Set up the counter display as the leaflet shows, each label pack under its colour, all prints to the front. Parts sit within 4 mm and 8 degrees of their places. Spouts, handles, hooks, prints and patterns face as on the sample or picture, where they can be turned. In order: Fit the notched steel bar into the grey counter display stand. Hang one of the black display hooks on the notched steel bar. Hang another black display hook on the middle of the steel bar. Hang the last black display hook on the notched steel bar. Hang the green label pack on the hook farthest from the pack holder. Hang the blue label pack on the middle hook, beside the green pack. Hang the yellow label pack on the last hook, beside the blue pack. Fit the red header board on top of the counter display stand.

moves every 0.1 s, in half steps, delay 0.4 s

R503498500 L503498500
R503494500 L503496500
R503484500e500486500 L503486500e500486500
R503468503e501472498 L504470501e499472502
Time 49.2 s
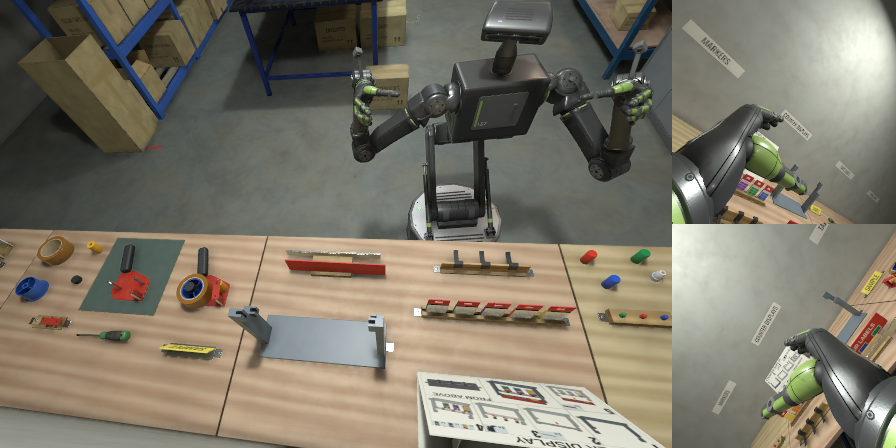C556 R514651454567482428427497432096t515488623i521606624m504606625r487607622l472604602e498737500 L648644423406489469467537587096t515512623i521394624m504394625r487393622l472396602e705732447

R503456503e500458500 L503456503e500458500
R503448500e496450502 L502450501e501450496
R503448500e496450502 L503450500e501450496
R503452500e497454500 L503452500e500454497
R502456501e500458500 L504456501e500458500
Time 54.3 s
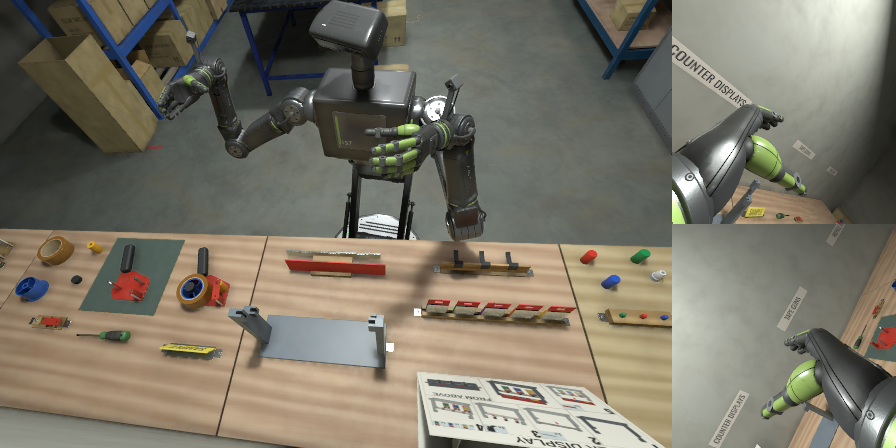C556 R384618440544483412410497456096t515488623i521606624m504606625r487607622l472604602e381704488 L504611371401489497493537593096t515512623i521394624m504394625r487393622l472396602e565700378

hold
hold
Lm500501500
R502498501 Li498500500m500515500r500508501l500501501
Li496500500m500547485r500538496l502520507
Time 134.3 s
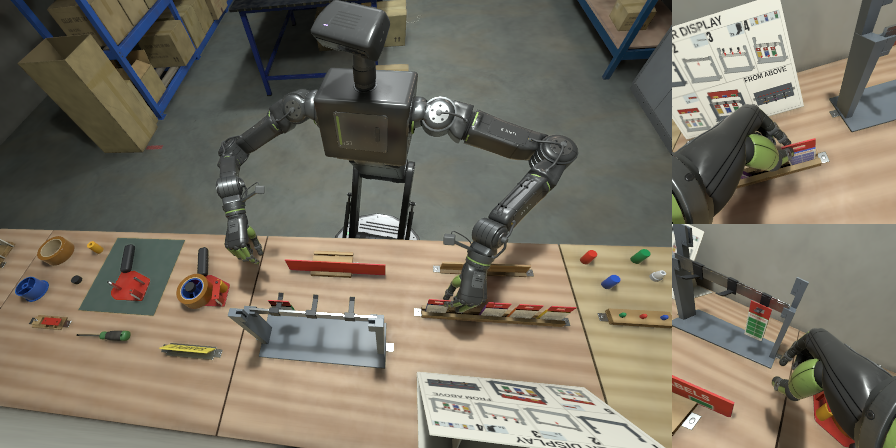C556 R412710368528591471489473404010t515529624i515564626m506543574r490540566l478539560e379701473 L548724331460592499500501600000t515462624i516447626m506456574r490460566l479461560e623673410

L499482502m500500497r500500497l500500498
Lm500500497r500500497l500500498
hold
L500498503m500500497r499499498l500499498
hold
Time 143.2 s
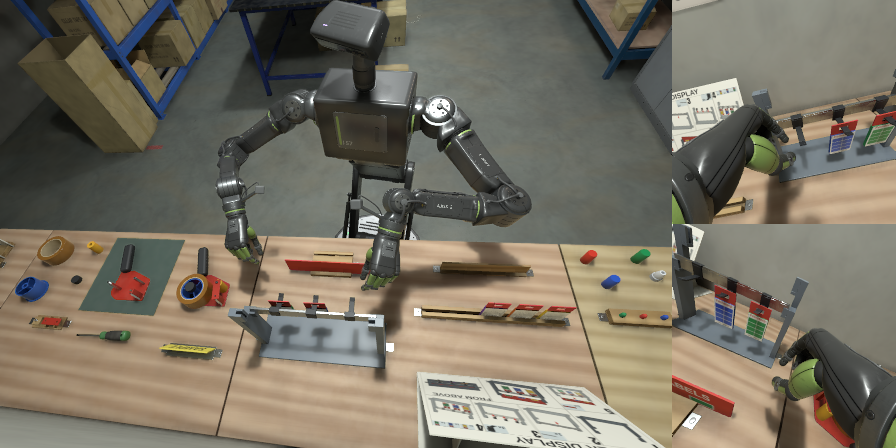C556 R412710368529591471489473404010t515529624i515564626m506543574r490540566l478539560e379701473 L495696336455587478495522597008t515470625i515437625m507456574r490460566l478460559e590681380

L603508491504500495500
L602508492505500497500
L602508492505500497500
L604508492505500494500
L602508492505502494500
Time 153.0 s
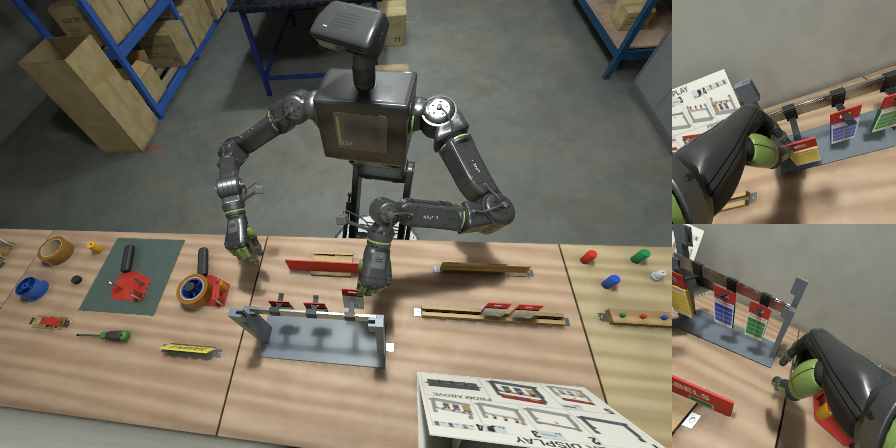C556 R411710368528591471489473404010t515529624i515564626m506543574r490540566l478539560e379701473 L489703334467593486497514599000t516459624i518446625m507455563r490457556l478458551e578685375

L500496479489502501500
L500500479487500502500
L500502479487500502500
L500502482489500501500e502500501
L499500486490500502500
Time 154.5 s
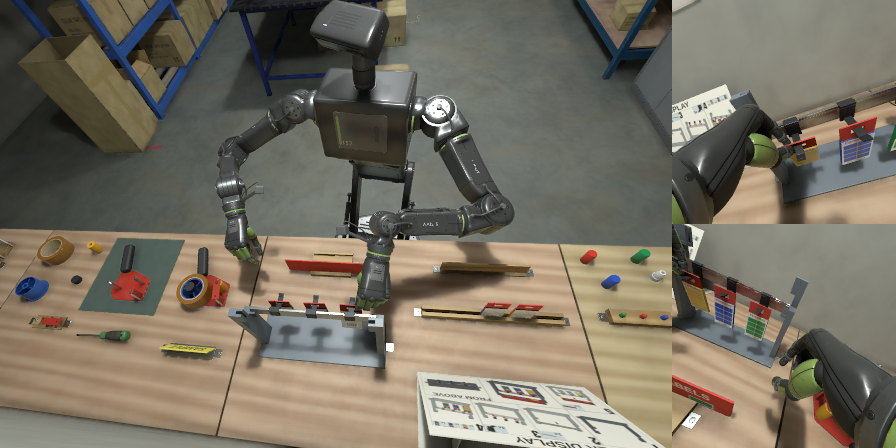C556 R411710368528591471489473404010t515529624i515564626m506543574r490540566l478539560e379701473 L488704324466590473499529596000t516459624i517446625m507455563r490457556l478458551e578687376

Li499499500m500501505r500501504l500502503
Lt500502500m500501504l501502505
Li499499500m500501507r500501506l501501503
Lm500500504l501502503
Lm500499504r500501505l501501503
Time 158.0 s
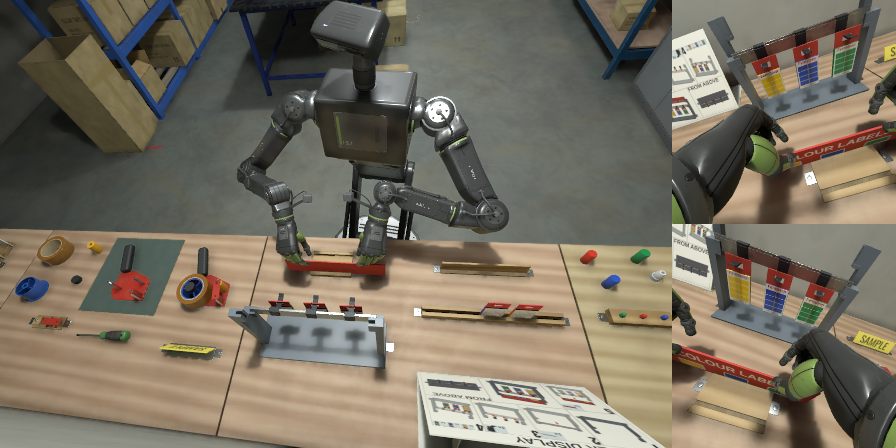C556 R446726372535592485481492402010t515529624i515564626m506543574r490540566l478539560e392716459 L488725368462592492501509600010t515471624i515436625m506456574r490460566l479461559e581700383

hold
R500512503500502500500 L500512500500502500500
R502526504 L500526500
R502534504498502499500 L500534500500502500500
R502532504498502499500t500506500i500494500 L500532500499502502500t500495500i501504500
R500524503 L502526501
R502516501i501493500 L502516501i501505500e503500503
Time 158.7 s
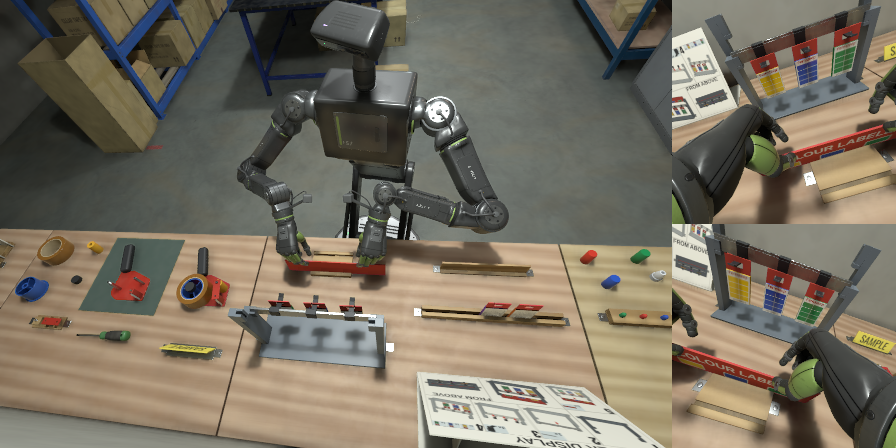C556 R446727372535592485480492402010t515529624i515564626m506544574r490540566l478539560e393716460 L488726367462592493502509600010t515471624i515436625m506456574r490460566l479461559e581701383

R502508501t500505500i501493500 Lt500496500i500505500
Rt500505500i501493500 Lt500496500i500504500
Rt500505500i501493499 Li500505500
Rt500505500 Lt499496500i500505500
Rt502516494i503482493m500500498r500500498l501500499 Lt500496500i501505500
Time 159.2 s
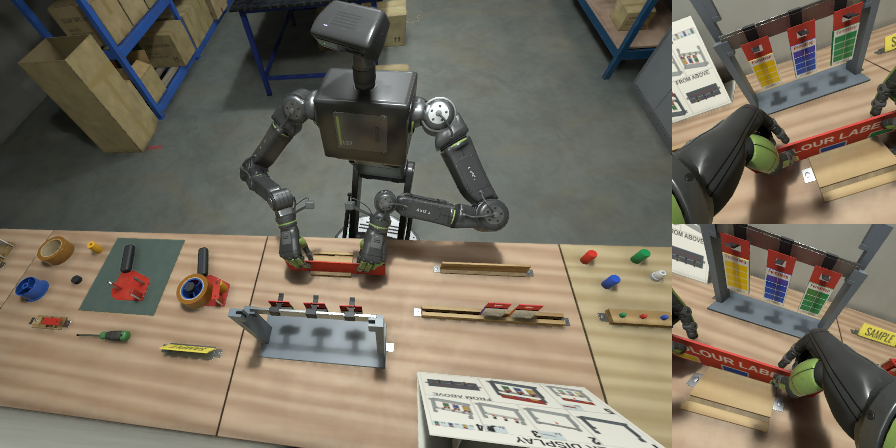C556 R446735373535592485479492403002t515534624i516559626m506544574r490540566l478539560e394719464 L488734367462592493503509600003t515466624i516440625m506456574r490460566l479461559e583703386

R502496501t504532483i507467481m500500497r500500497l501500497 Lt500496500
R502488501t507543472i510456468 L502490501t502484494i503517493m500500499r500500499l500500499
R502480501m500500497r500500497l501500497 L500482503t504469483i506532481m500500497r500500497l500500498
R499476502m500500497r500500497l501500498 L500476503t507457472i510541469l501500497
R499478502i510456469m500500497l501500498 L502476501i510540471m500500497r500500497
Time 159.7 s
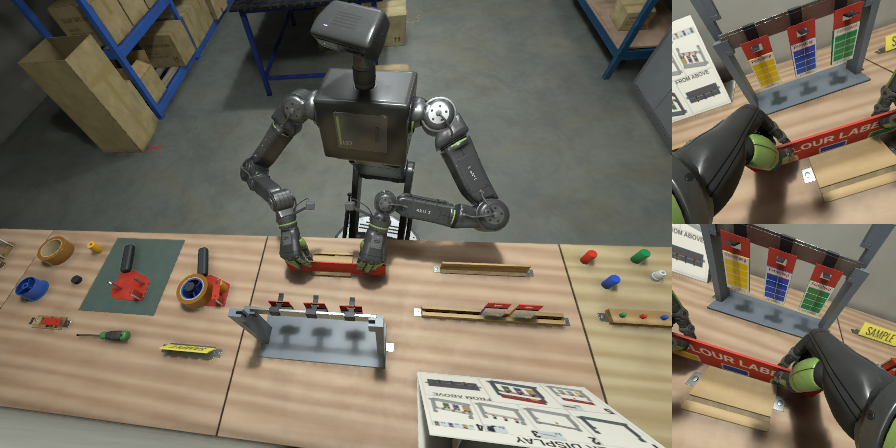C556 R446735373535592485479492403000t515539625i517553626m506544574r490540566l478539560e394719464 L488734367462592493503509600000t515462625i516446626m506456574r490460566l479461559e583703386

R500482503m500500497r500500497l500500498 L502480501i509541471m500500497r500500497l501499497
R500484503 L502486501t506460474i510541470m500500497r500500497
Rt507539475i511454468m500500497r500501497l500500498 L502492501t506460475i510542470m500500497r500500497l500500498
Lm500500497r500500497l500500498
Ri511454467m501500497r500501498l500501498
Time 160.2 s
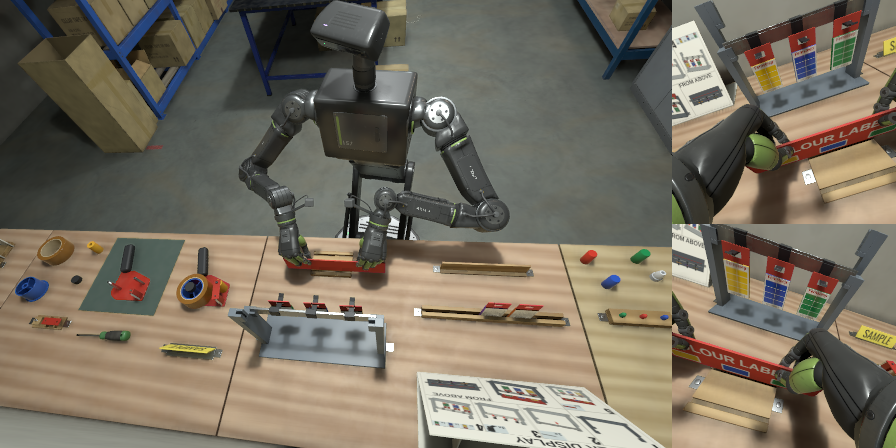C556 R446731373536592485479492403000t515541623i516553626m506544569r490540561l479540556e393717462 L488730367462592493503509600000t516459623i517448625m506456571r490460563l479461557e583702385

Lm500500497r500499498l500499498
R500496500e507504498 L502496501
R498484493m500501498r500501499l500501499 L501484496m500500497r499499498
R496470486 L499470489
R494452479 L495452478498500499500m500499498r499499499l500499499
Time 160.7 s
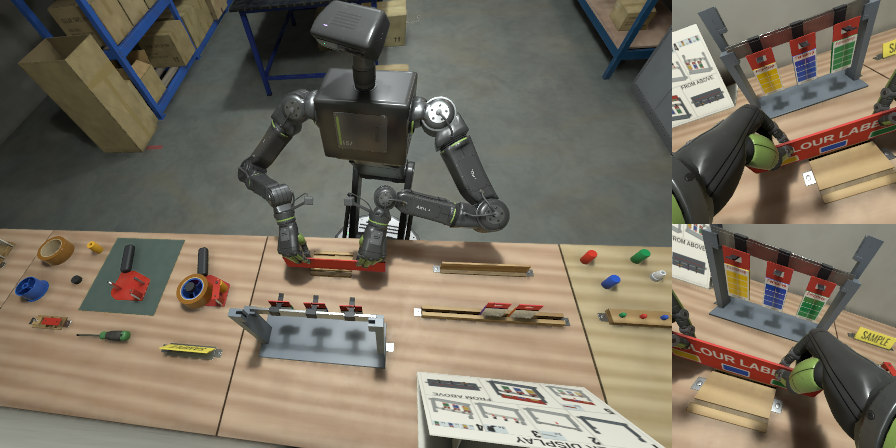C556 R446729373536592485479492403000t515542623i516554626m506544565r490541558l479540553e393717461 L488728367462592493503509600000t515459623i516447625m506456566r490460558l479460553e582701384

R492434469r499501499 L493434471
R490420462 L493420465e482454472
R490412460 L493414459r500498499e484448470
R490408457 L493410459e481450473
R488408458 L493408459e478452476
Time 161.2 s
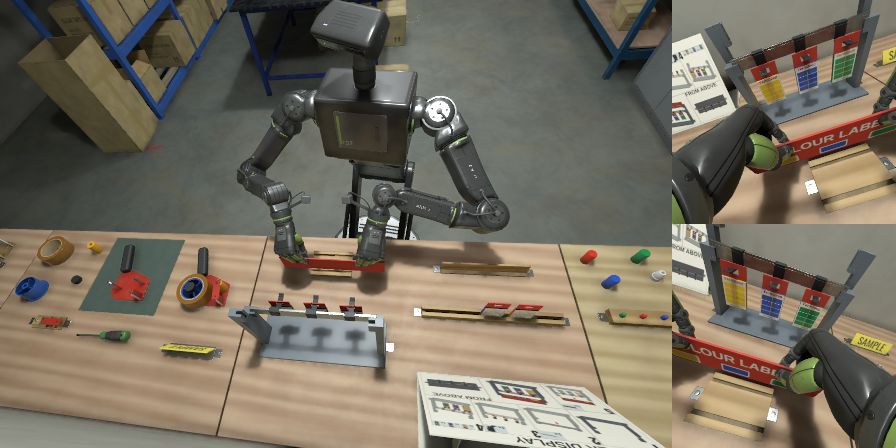C556 R445721369536592484479492403000t515542623i516553626m507545563r490542557l478541551e393715457 L487721363462592492503509600000t515459623i516447625m506455563r490458556l478459551e581699382

R488408458502498501500 L493410459500500500500e476452479
R488410458 L493410459e477450480
R490410457 L492410457e473448482
R488410456 L492412457e473448485
R489414451 L493414452
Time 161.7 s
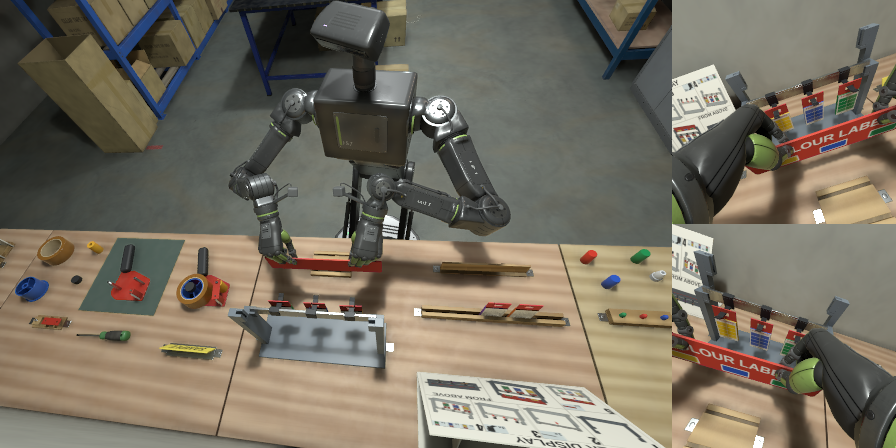C556 R442698357536592485479492402000t515542623i516553626m507545563r490542556l478541551e394704439 L484697352462592493503509600000t516459623i516447625m506455563r490457556l478459551e575686375

R489418446 L493418447500498500500
R487430439e530436452 L492428438
R486440433e536440455 L492438433
R489454427e541444459 L494452427499500502500
R490464426 L495464422
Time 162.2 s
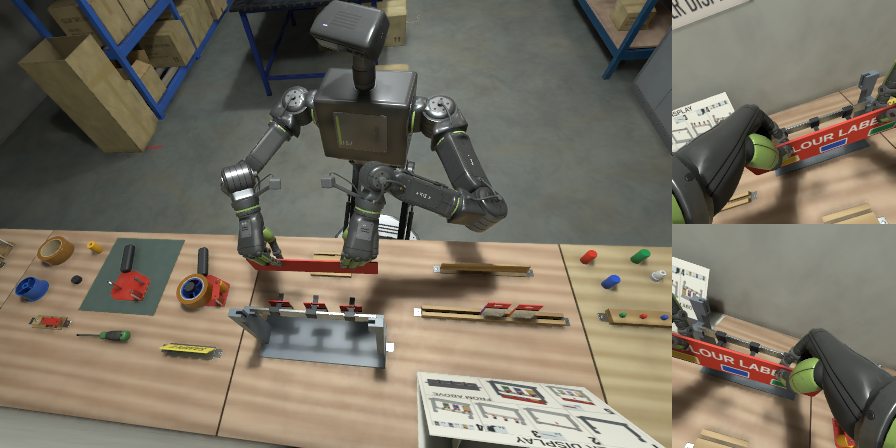C556 R439675344536592486480493402000t515542623i516553626m507545563r490542556l478541551e398687423 L481674340463592493503508600000t516459623i516447625m506455563r490457556l478459551e568672370

R490474426 L495474422
R490482428499502502500 L495482429
R493496447 L496494446
R495508466e516474493 L499506465e489500501
R496514483e503490500 L502514483e496504499
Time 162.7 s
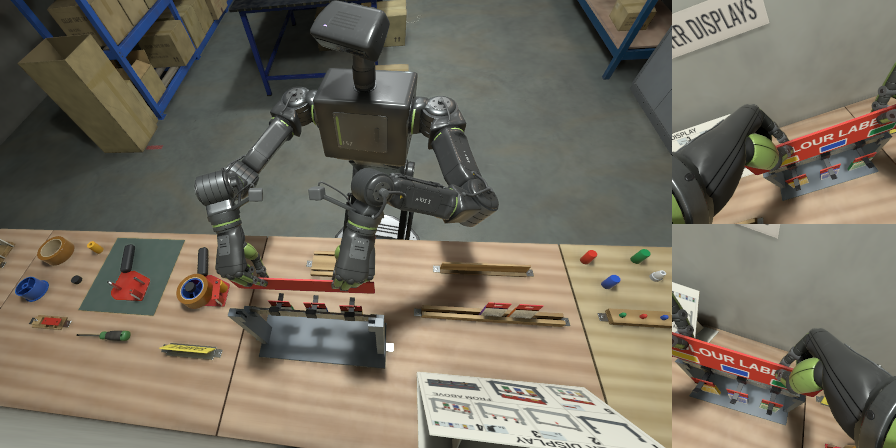C556 R437661325537592487481494402000t515542623i516553626m507545563r490542556l478541551e407671411 L478661320463593494503507600000t516459623i516447625m506455563r490457556l478459551e560662369

R497512497 L501514496
R499508502
L503504500
hold
hold
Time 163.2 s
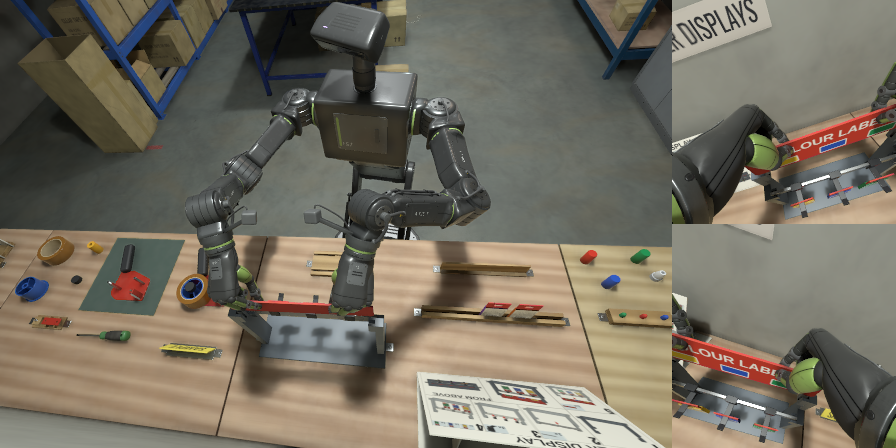C556 R435662313537592486480493402000t515542623i516553626m507545563r490542556l478541551e413661407 L477662309463593494503508600000t516459623i516447625m506455563r490457556l478459551e555659369

hold
Lt506461476i510543469
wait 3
R499500507496502499500 L503496505496502499500
R501502511491502498500t506539476i511454466r500501500 L503496508491502498500
R502506510490502497500 L503500508490502497500
R502510507491502498500 L502504504493502496500
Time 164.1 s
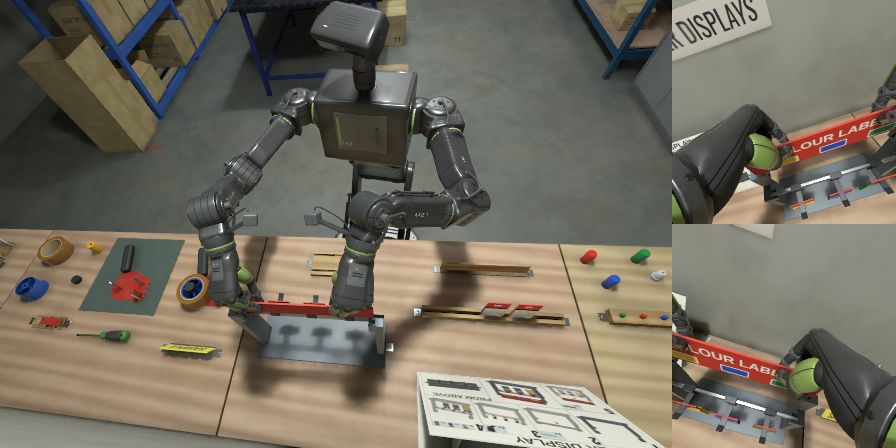C556 R435663313536592486480493402000t515542623i516553626m507545563r490542556l478541551e413662408 L477662309463592493503508600000t516459623i517447625m506455563r490457556l478459551e555660369

R499514502496500499500 L502512501496500499500
R497518497498498499500 L501516498498498499500
R497514497 L498514499500500500500
R494508500502500501500 L496508499
R497504503500502503500 L500508500500502503500
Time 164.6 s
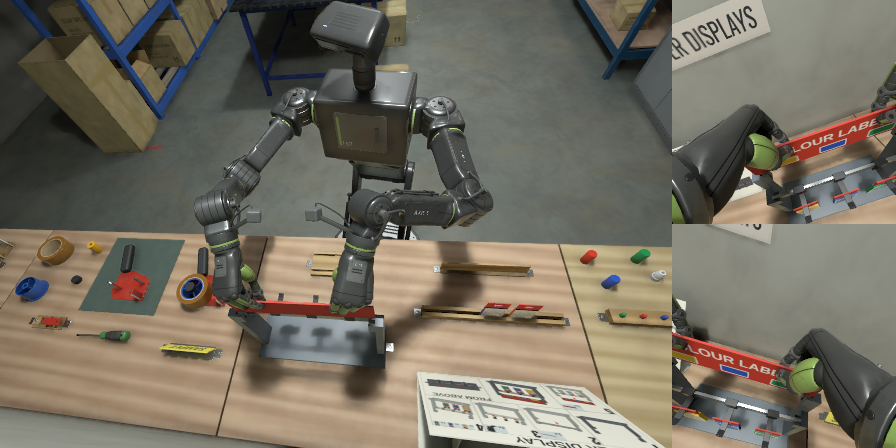C556 R436665314538590479478487403000t515542623i516553626m507545563r490543556l478541551e409668410 L477663310465593488504514599000t516459623i517447625m506455563r490457556l478459551e557661369

R502504504499502504500 L503510500499502504500
R505506504500502506500 L507512501499502504500
R505508504 L507512504500500503500
hold
L503500503
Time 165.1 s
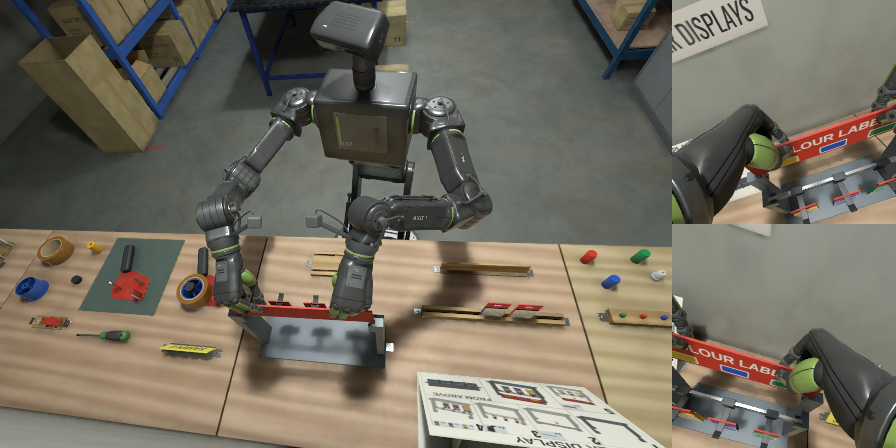C556 R435668313537591479478487403000t515542623i516553626m507545563r490543556l478541551e409670410 L477667309463592488504514599000t516459623i517447625m506455563r490457556l478459551e557663369

hold
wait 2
R500506503 L503506503
R500516503 L503514503
R500520503 L502518501
R500518503499500502500 L500518503
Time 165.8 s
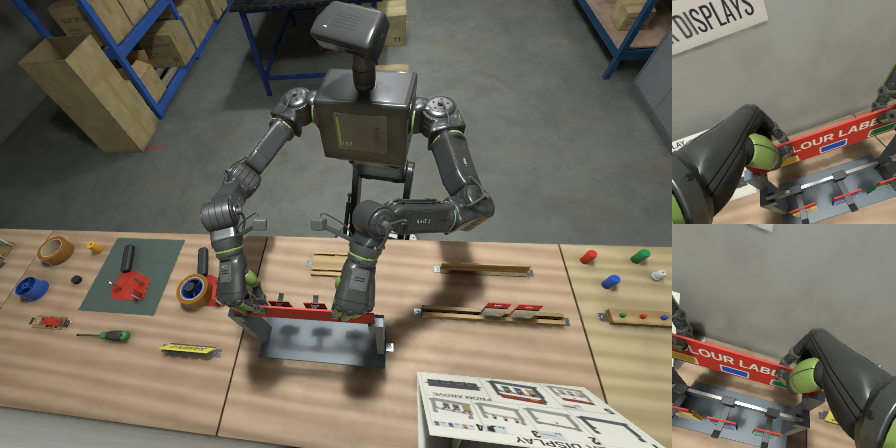C556 R435670314535591479478487403000t515542623i516553626m507545563r490543556l478541551e409671410 L477670309462592488504515599000t516459623i517447625m506455563r490457556l478459551e559666369

R500512503 L500514503
R500508503 L500508503499502502500
R500504503
R500500503t505530484i508463477 L503500503t504470484i508535479
Rt501511496i502486495 Lt501489496i502513495
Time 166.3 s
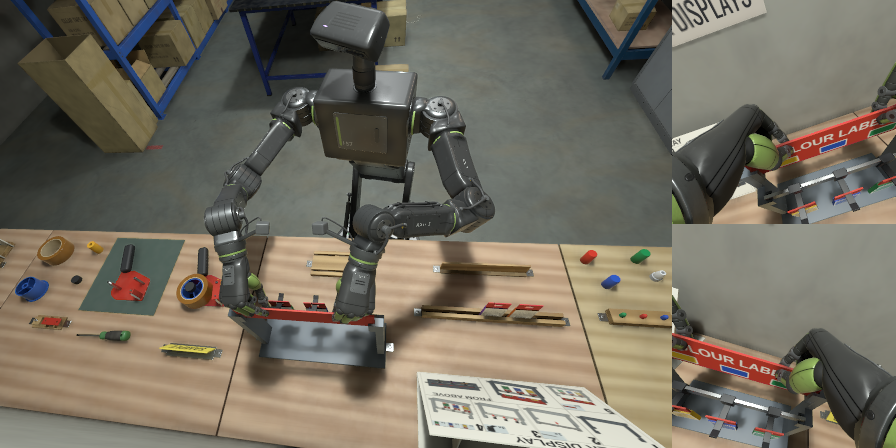C556 R436674313535591479478486403000t515542623i516553626m507545563r490543556l478541551e408673411 L477674309462592488504515599000t516459623i517447625m506455563r490457556l478459551e560669369

R500498503t500499500i500501500 L502498501t500501500i500499500
Rt500498500i500504500 Lt500503500i500497500
Rt500496500i500505500 Lt500504500i500495500
Rt500489500i499511499m500499505r500499502l500499501 Lt500510500i499489499m500501505r500502504l500500503
Rt500489500m500499504r500498506l501498505 Lt499510500m500501504r500501503l500501503
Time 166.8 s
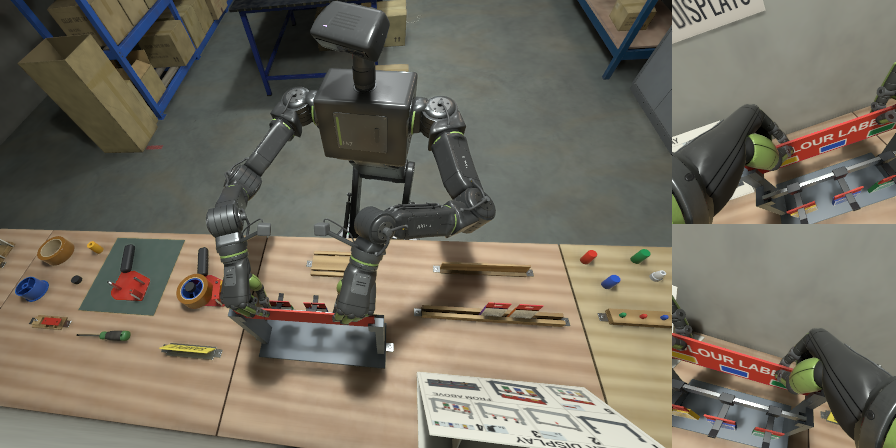C556 R435675314535591479478486404000t515540624i516553626m507545563r490543556l478541551e408674411 L477675309461591488505515599000t516459623i516447625m506455563r490457556l478459551e560670369

Rt500494500i499506499m500499508r500499504l500499504 Lt499506500i499494500m500501508r500502507l501502506
Ri499501500 Lm500500504r500501504l500501504
R502496504r500500502l500500502 L499496504t500500501m500499504r500500504l500500503
R502494504m499500502 L499496504m500500502r500500502l500500502
Rm499500502r500500502 L499496504m500500502r500500502
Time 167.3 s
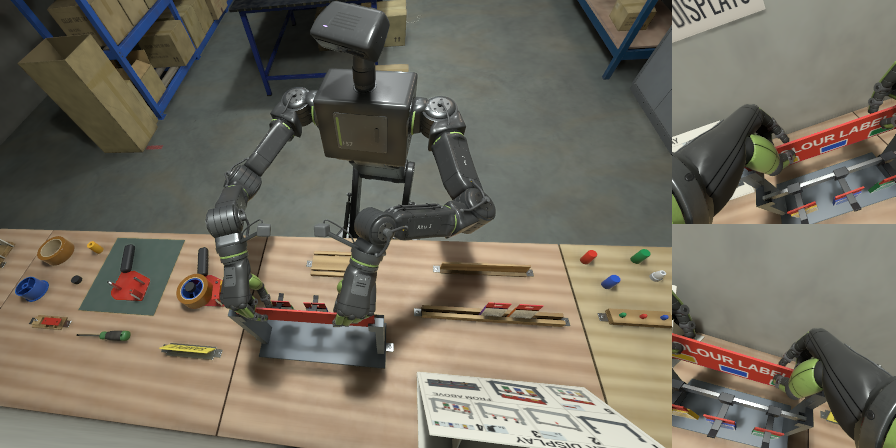C556 R435676313534592479478486403008t515531624i516563625m507544566r490542558l478540553e408674411 L477675308461591488505515599007t516469624i516437625m506456566r490458558l478459553e560670369

Rm500500502r500500502l501500502 Lm500500502
Rm500500502r500500502 Lm500500502r500500502l501500501
Rt500500501r500500502 Lr500501501
Rl500500501 Lm500500502r500501501
Rr500499501 Lm500500501
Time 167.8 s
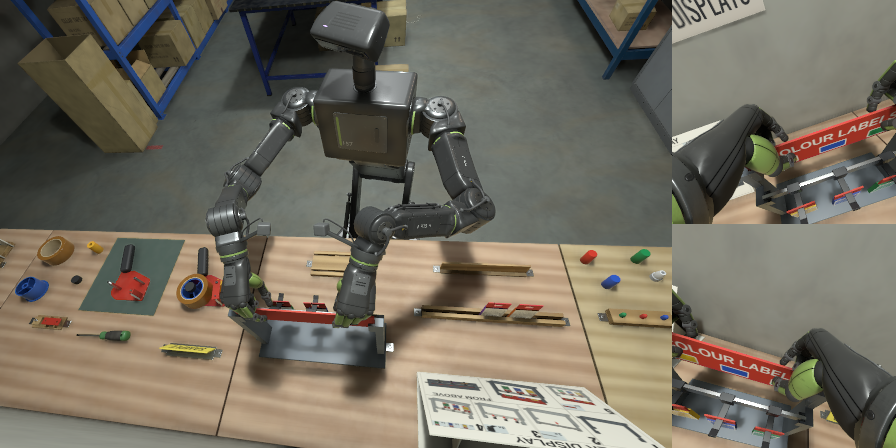C556 R436675314534591479478486403010t515529624i515565625m506543572r490541563l478540557e408674411 L477675309461591488505515599010t515471625i515435625m506456572r490459564l478460558e560670369

hold
Rr500499501
R502496504 L500496503l500501501
R502484504 L500484503
R500470506 L502470504
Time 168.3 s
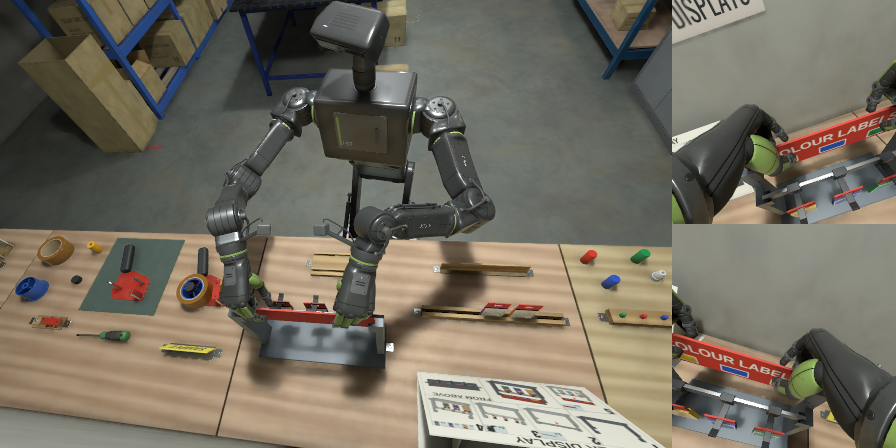C556 R436675314534591479478486403010t515529625i515565625m506543574r490541565l478540559e408674411 L477675309461591488505515599010t515471625i515435625m506456574r490460566l479460559e560670369

R498460514 L505462515
R497456529e496488502 L510460532e508476499
R494466556 L517468557
R493480581 L527478579
R490486594 L529486589
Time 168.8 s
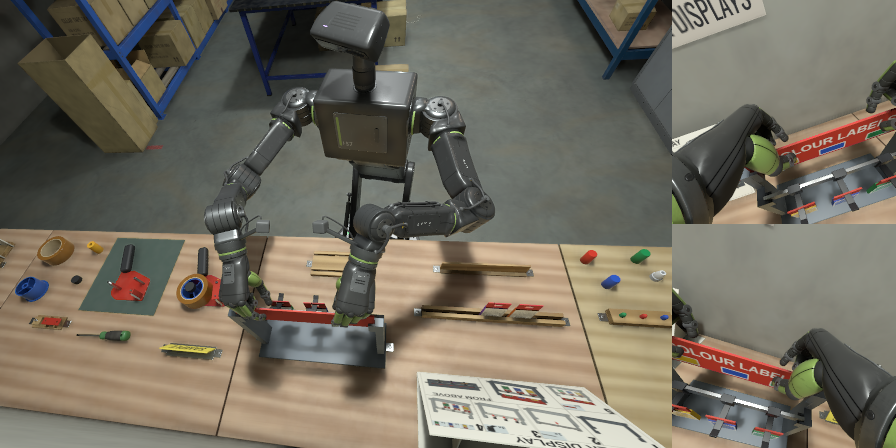C556 R436672314534591479478486403010t515529625i515565625m506543574r490540566l478540559e408672411 L477672309461591488505515599010t515471625i515435625m506456574r490460566l479461560e560668369

R490484594 L528486590501500498500
R491488584e466520534 L526488580
R493490570 L522490566
R495492551 L518494550
R497494537 L514494536
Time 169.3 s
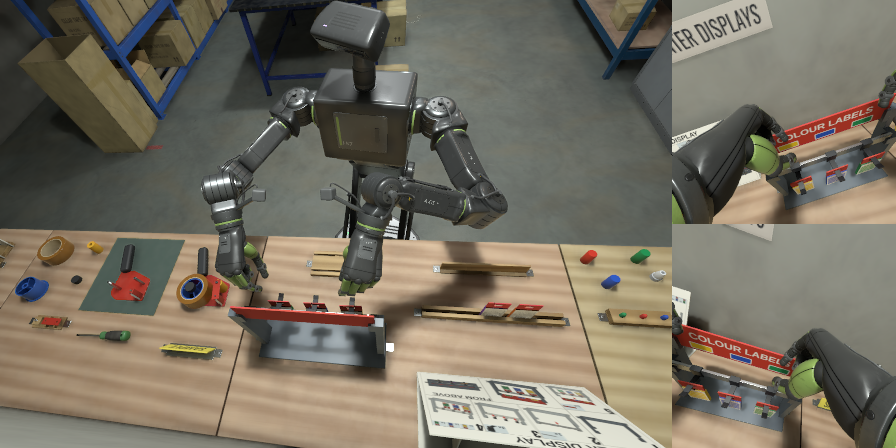C556 R434665330534591478477485404010t515529625i515565625m506543574r490540566l478540559e399674417 L482664325461591487505516599010t515471625i515435625m506456574r490460566l479461560e567666370

R499496528 L509496526
R499494520 L506496518
hold
hold
hold
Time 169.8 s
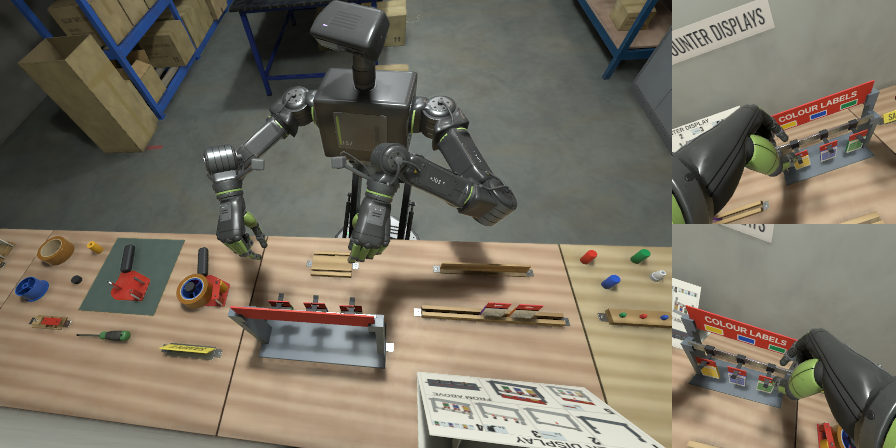C556 R432662347534591478478485404010t515529625i515565625m506543574r490540566l478540559e392677425 L488662341461591488505515599010t515471625i515435625m506456574r490460566l479461560e572666371

hold
hold
hold
hold
R502500501
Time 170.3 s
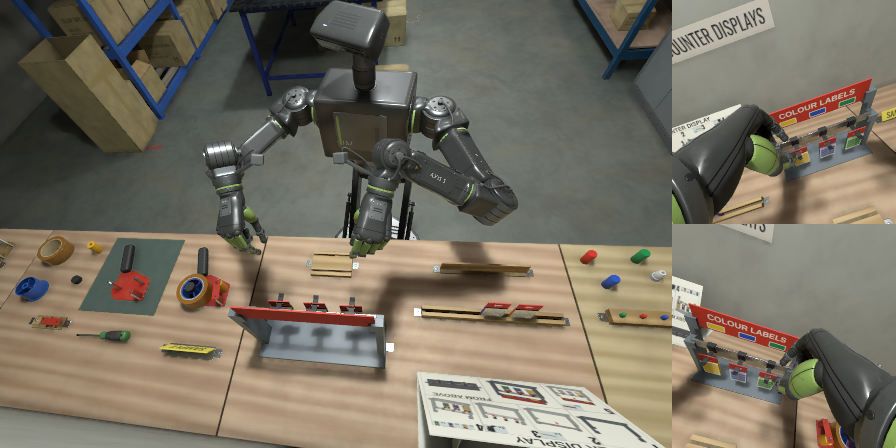C556 R432662349534592479478486404010t515529625i515565625m506543574r490540566l478540559e391677426 L488662343461591488505515599010t515471625i515435625m506456574r490460566l479461560e572666371

hold
hold
hold
hold
hold
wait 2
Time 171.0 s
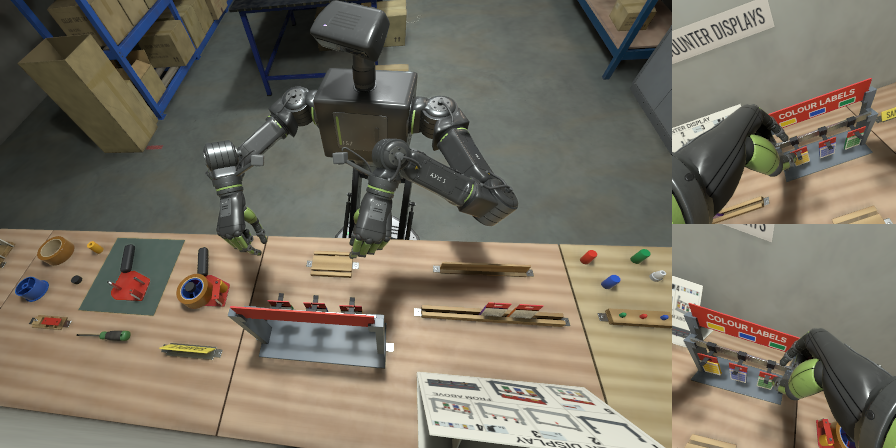C556 R432662349534592479478486404010t515529625i515565625m506543574r490540566l478540559e391677426 L488662343461591488505515599010t515471625i515435625m506456574r490460566l479461560e572666371

hold
hold
hold
hold
hold
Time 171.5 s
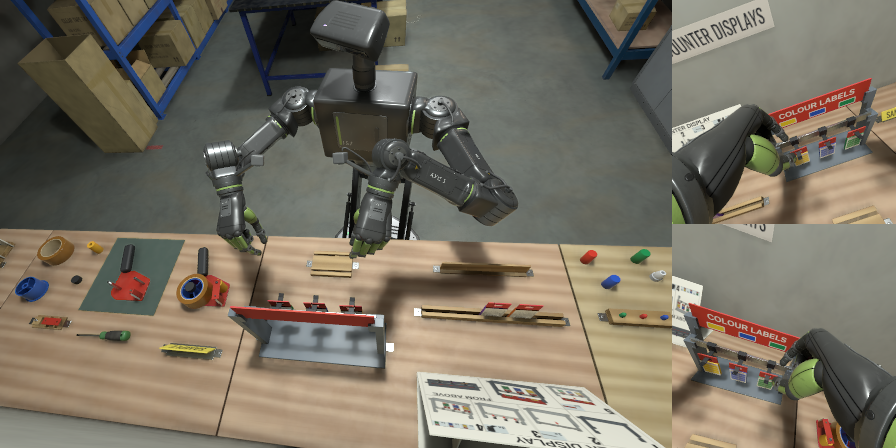C556 R432662349534592479478486403010t515529625i515565625m506543574r490540566l478540559e391677426 L488662343461591488505515599010t515471625i515435625m506456574r490460566l479461560e572666371

done
